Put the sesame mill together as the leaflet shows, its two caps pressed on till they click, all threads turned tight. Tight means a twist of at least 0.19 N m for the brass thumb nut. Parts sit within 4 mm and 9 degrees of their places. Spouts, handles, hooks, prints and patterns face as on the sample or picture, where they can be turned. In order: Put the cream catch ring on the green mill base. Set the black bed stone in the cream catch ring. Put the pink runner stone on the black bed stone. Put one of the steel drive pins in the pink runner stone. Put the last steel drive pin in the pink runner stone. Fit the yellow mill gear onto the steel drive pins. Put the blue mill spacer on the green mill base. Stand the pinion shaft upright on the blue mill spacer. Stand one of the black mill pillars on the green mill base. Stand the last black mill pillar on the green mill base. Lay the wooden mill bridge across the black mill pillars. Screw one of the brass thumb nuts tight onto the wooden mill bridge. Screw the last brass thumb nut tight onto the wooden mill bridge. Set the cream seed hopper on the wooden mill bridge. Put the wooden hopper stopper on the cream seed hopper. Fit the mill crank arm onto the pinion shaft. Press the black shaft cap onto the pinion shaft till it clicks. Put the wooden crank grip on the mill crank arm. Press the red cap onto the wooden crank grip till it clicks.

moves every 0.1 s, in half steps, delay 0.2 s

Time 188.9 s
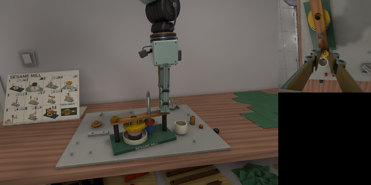C517 R520558390501600500503500600027e449392342

R500500500500578500500
R500500500502578501500
R500500500502578501500
R500500500500580500500
R500500500500580500500
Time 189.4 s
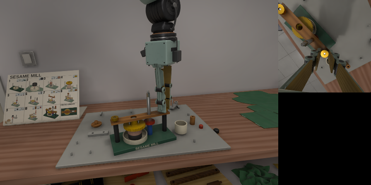C517 R520558390500600500563500578027e449392342

R500500500500578500500
R500500500500578500500
R500500500500578500500
R500500500500580500500
R500500500500582500500
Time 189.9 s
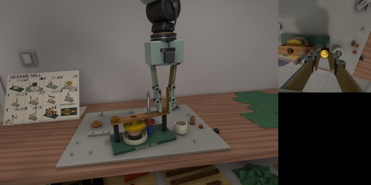C517 R520558390500600500599500513027e449392342

R500500500500582500500
R500500500500580500500
R500500500500580500500
R500500500501582498500
R500500500501582498500
